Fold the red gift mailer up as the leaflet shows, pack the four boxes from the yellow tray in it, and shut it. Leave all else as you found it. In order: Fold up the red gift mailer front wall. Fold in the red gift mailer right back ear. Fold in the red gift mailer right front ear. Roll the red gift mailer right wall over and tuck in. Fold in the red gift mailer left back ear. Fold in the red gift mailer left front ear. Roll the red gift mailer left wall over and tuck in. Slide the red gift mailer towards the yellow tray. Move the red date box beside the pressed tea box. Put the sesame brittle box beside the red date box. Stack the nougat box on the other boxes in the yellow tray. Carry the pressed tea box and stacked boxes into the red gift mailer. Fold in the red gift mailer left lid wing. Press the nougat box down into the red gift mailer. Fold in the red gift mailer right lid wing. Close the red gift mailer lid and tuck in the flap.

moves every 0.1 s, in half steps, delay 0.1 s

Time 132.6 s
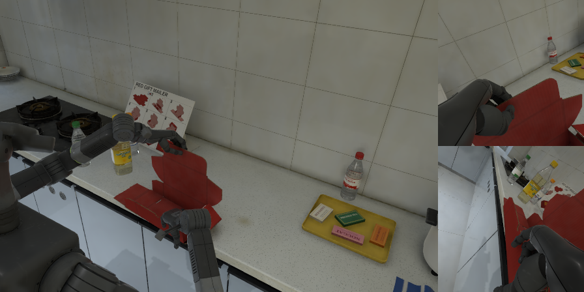C530 R468709458486597518445477580051t515502625i515592625m506543574r490540566l479539560e506702363 L470661506545589497435531431000t519439614i522429625m505432624r488435621l472419610e365668490

R515478457527488518500
R521480459527486520500
R526486468526486522500
R534490472524488522500
R542496477524488524500
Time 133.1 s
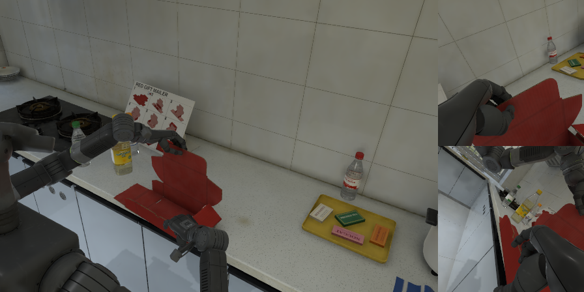C530 R473704449467586538443450565051t515502625i515592625m506543574r490540566l479539560e503704345 L470661506545589497435531431000t519439614i521428625m504432624r488435622l472419610e365668490

R548498481524488524500
R551502488524488524500
R552504498524488524500
R549506518520484522500
R547508538517482519500
